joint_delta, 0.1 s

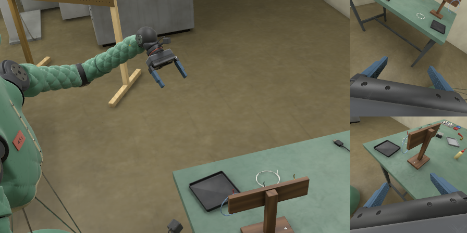R joints 19 46 24 111 87 -95 129, 678 -554 147, 56 59 -58, 82 -47 33, 110. L joints 31 54 -11 122 -91 75 -11, 696 294 122, 41 -68 -61, -82 -56 7, 107. Torso joints 482. Camera 617 -1241 1074, 4 80 -59, 99 -10 -8

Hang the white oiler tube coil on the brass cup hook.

R500500500499500500500500 L519487481492492505495493
